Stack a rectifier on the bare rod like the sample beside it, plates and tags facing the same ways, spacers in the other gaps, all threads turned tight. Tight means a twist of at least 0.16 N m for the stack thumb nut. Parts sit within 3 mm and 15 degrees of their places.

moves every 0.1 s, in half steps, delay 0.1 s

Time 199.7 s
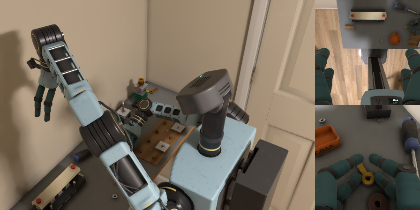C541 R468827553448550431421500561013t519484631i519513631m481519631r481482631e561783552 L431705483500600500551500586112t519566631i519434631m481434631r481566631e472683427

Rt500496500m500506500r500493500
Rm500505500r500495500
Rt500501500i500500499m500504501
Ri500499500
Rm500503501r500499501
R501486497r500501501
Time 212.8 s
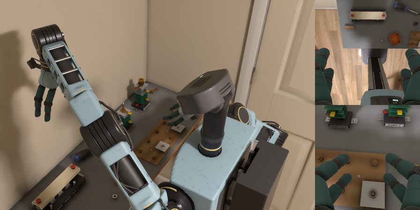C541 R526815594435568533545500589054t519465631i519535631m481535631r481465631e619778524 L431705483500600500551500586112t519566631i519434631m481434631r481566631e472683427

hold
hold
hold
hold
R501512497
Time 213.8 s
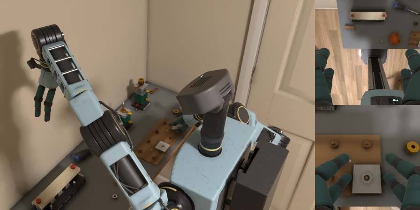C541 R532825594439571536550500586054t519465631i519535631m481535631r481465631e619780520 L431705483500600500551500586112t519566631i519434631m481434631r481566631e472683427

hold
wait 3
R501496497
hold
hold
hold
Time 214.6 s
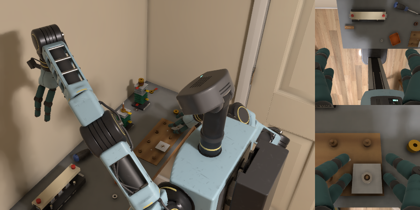C541 R532825594439571536550500586054t519465631i519535631m481535631r481465631e619780520 L431705483500600500551500586112t519566631i519434631m481434631r481566631e472683427

hold
hold
hold
R501496497m500496500r500504500
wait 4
Rm500498500r500503500
Rm500497500r500504500
Rr500504500
Rm500496500r500504500
hold
Rm500495500
Rr500504499
Rm500495499
hold
R501490497
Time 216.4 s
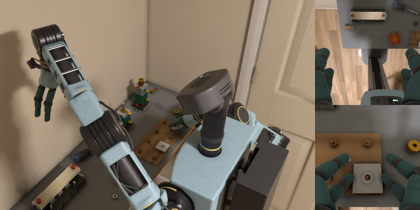C541 R532825594439571536550500586054t519465631i519535631m481531632r481469631e619780520 L431705483500600500551500586112t519566631i519434631m481434631r481566631e472683427

R501478497
R496460498
R489446498m500503500r500499500
R463426498
R448426498
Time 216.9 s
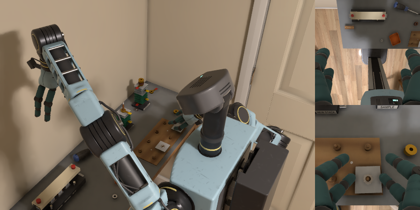C541 R531820594439571536550500586054t519465631i519535631m481528631r481472631e619779521 L431705483500600500551500586112t519566631i519434631m481434631r481566631e472683427

R458448499
hold
hold
hold
R517514496m500504500r500495500
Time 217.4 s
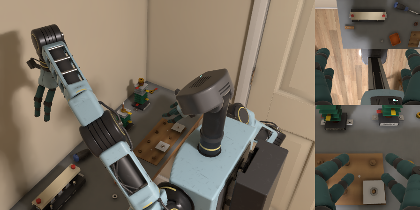C541 R524810594439571536550500586054t519465631i519535631m481531631r481469631e617780526 L431705483500600500551500586112t519566631i519434631m481434631r481566631e472683427

R529530497
R542542498
R542540498
R531528499
R515514497
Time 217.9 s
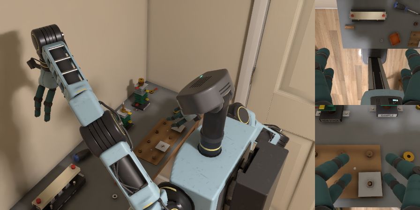C541 R530816594439571536550500586054t519465631i519535631m481535631r481465631e619779521 L431705483500600500551500586112t519566631i519434631m481434631r481566631e472683427

hold
hold
hold
R501512497500498500500
R502526499500496500500
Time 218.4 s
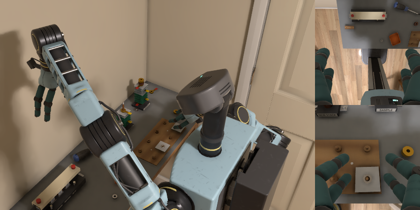C541 R532818594439571536550500586054t519465631i519535631m481535631r481465631e620779520 L431705483500600500551500586112t519566631i519434631m481434631r481566631e472683427

R502536499
R502536499
R501524497500498500500
hold
hold
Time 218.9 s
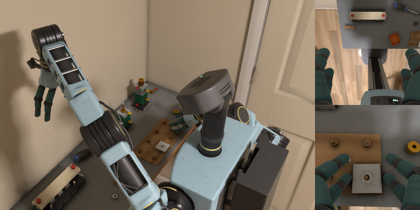C541 R532825594438571534549500587054t519465631i519535631m481535631r481465631e619780520 L431705483500600500551500586112t519566631i519434631m481434631r481566631e472683427

hold
R501500497
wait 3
Rm500496500r500504500
hold
hold
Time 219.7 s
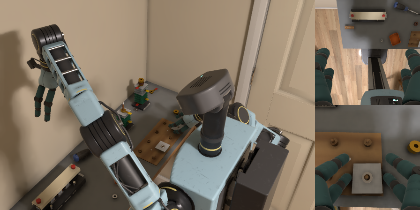C541 R532826594438571534548500588054t519465631i519535631m481534631r481465631e619780520 L431705483500600500551500586112t519566631i519434631m481434631r481566631e472683427

hold
Rr500503500
Rr500504501
Rm500498501r500505501
Rm500497501r500505500
R501498497r500506499
Rm500496500r500505499
Rr500503499
Rm500496499
Rm500497499r500502499
R499496498
R501488497
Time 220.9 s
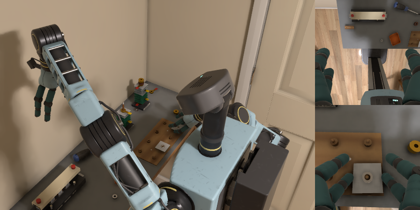C541 R532826594438571534548500588054t519465631i519535631m481531632r481468631e619780520 L431705483500600500551500586112t519566631i519434631m481434631r481566631e472683427

R501478497
R498464497
R491448497
R470426498e497492531
R444408499e485492553
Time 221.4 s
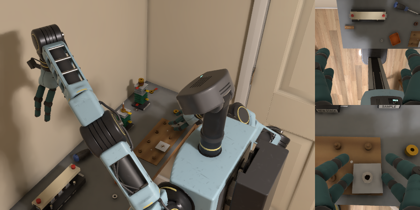C541 R531820594438571534548500588054t519465631i519535631m481531631r481468631e619779521 L431705483500600500551500586112t519566631i519434631m481434631r481566631e472683427

R418394500500502500500
R402390498
R392392497501502502500
R385400497
R374414498501502502500e420452621
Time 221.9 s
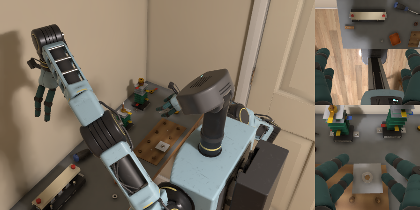C541 R514799594439571535549500587054t519465631i519535631m481531631r481468631e612778537 L431705483500600500551500586112t519566631i519434631m481434631r481566631e472683427

R365432499e406442618
R360458500e389456596
R360480502501502502500
R371498502
R387508501499500503500
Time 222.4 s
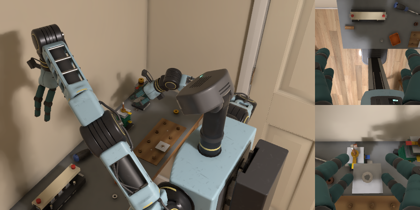C541 R486787595440571536551499586054t519465631i519535631m481531631r481468631e590769559 L431705483500600500551500586112t519566631i519434631m481434631r481566631e472683427

R419514501
R451516502
R477512501501498502500
hold
R498502497
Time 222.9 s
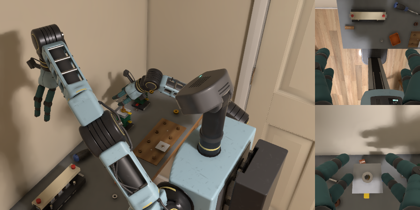C541 R469789596439571536551500586054t519465631i519535631m481531631r481468631e574774560 L431705483500600500551500586112t519566631i519434631m481434631r481566631e472683427

hold
hold
hold
hold
R501504497
R502510496
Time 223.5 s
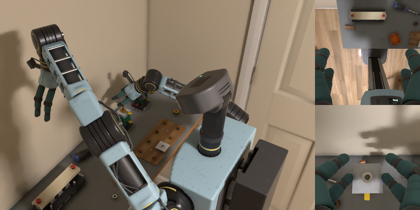C541 R469790596439571536551500586054t519465631i519535631m481531631r481468631e573774560 L431705483500600500551500586112t519566631i519434631m481434631r481566631e472683427

hold
hold
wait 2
R501500497
R501504497
R501508497
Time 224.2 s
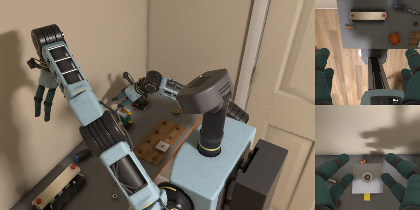C541 R469791596439571536551500586054t519465631i519535631m481531631r481468631e574774559 L431705483500600500551500586112t519566631i519434631m481434631r481566631e472683427

R501512497
R501520497
R501528497
R501534497
R501536497
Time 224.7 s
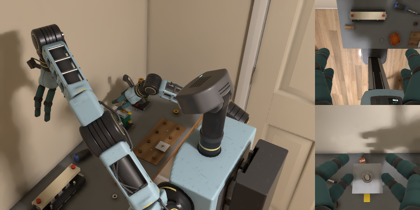C541 R469796596439571536551500586054t519465631i519535631m481531631r481468631e574776559 L431705483500600500551500586112t519566631i519434631m481434631r481566631e472683427

R502530496
R503522498
R502512499
R501504497
hold
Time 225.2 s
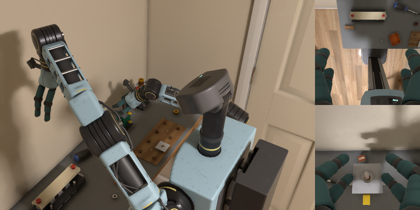C541 R469801596439571536551500586054t519465631i519535631m481531631r481468631e575777557 L431705483500600500551500586112t519566631i519434631m481434631r481566631e472683427

hold
hold
Rm500500499r500501500
R501500497m500501500r500501500
Rt500498500i500502500m500502500r500498500
R502496496t500496500i500504500m500503500r500496500
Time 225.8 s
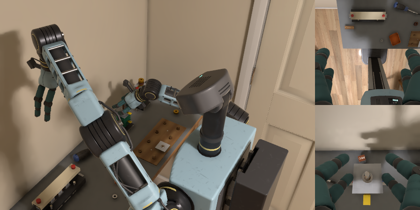C541 R469801596439571536551500586054t519465631i519535631m481532631r481468631e575778557 L431705483500600500551500586112t519566631i519434631m481434631r481566631e472683427

R508482494t500497500i500503500m500503500r500496500
R518464488m500505500r500495500
R548446471e547474512
R571442445501500502500e576466509
R569464406502500503500e580478497
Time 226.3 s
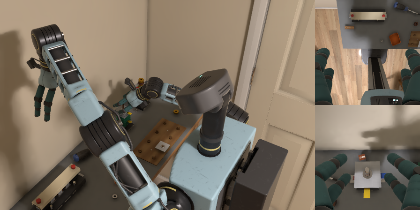C541 R472797594439571536551500586060t519462631i519538631m481537631r481463631e578776558 L431705483500600500551500586112t519566631i519434631m481434631r481566631e472683427

R549494371503500505500e560504479
R525522351504502507500e534530465
R513536342506502508500
R506542340504502509500
R503544339504500509500
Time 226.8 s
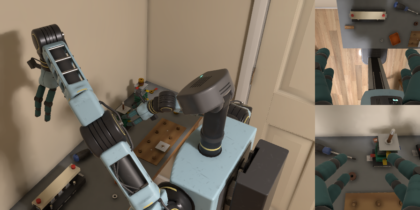C541 R482796569437567539552499585060t519461631i519538631m481538631r481462631e591777554 L431705483500600500551500586112t519566631i519434631m481434631r481566631e472683427

R498544342505500511500e483570427
R489544344505500511500e471572421
R479544346505502511500e461570413
R468546348507502510500e453566404
R459548349507502510500e448556400
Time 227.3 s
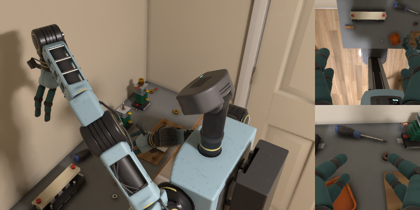C541 R480806536432560542553500585060t519461631i519538631m481538631r481462631e587792537 L431705483500600500551500586112t519566631i519434631m481434631r481566631e472683427

R453548351508500512500e443548401
R452546359508500512500e444536405
R455542371507500510500e446526416
R464534396504498509500
R474524426502498506500
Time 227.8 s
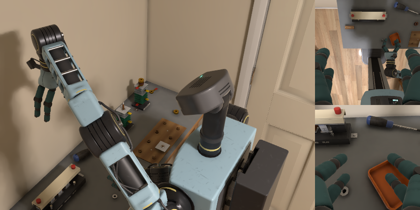C541 R470816505429552547555499584060t519461631i519538631m481538631r481462631e575802516 L431705482500600500551500586112t519566631i519434631m481434631r481566631e472683427

R487514458
hold
hold
hold
hold
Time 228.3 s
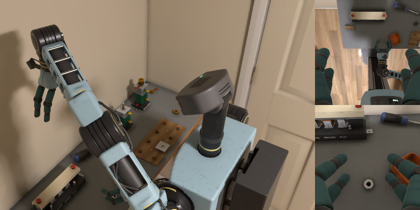C541 R467819495427550547554500584060t519461631i519538631m481538631r481462631e571804509 L431705482500600500551500586112t519566631i519434631m481434631r481566631e472683427

hold
hold
R501500502
R502502503
hold
hold
